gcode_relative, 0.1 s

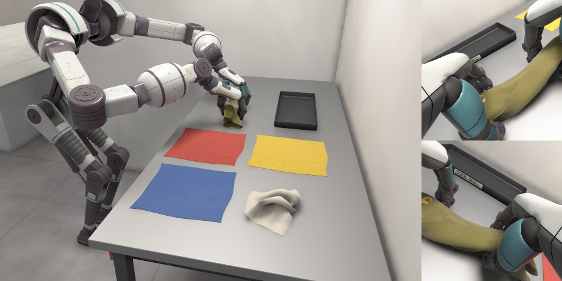R 797 -107 882, 6 16 -99, 99 15 8, 22, tips 21 37 153, 30 79 155, 6 80 154. L 781 34 883, 6 -16 -98, -99 9 -7, 58, tips 21 -17 153, 30 -95 155, 6 -95 155. Base. Camera 1040 -1446 1435, -22 87 -44, 97 24 0

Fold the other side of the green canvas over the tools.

T1 G91 G1 X0.0 Y0.0 Z0.0 A0.0 B0.0 C0.0 S19.3
T2 G91 G1 X-1.7 Y0.1 Z0.5 A0.0 B0.2 C-0.1 S67.9
T2 M100 (index) 0.0 -1.2 0.0
T2 M100 (middle) 0.0 -1.2 0.0
